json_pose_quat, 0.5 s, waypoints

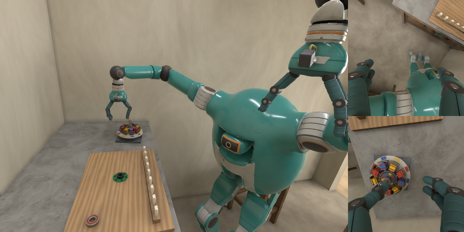R 422 -544 938, -1 1 -100, 91 -42 -1, 70, tips 0 -44 145, 12 43 147, -12 43 147. L 301 219 1180, 0 0 -100, 0 -100 0, 126, tips 0 75 145, 12 -74 147, -12 -74 147. Base. Camera 736 333 1286, -59 -73 -34, -80 60 8
{"right": {"position": [0.422, -0.544, 0.938], "rotation": [0.008, -0.843, -0.539, -0.001], "gripper": 0.070, "thumb": [0.000, -0.044, 0.145], "index": [0.012, 0.043, 0.147], "middle": [-0.012, 0.043, 0.147]}, "left": {"position": [0.301, 0.219, 1.180], "rotation": [0.000, 1.000, 0.000, 0.000], "gripper": 0.126, "thumb": [0.000, 0.075, 0.145], "index": [0.012, -0.074, 0.147], "middle": [-0.012, -0.074, 0.147]}, "base": [0.000, 0.000, 0.000]}

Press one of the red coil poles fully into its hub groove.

{"right": {"position": [0.444, -0.550, 0.905], "rotation": [0.003, -0.843, -0.538, -0.002], "thumb": [0.000, -0.045, 0.145], "middle": [-0.012, 0.044, 0.146]}}
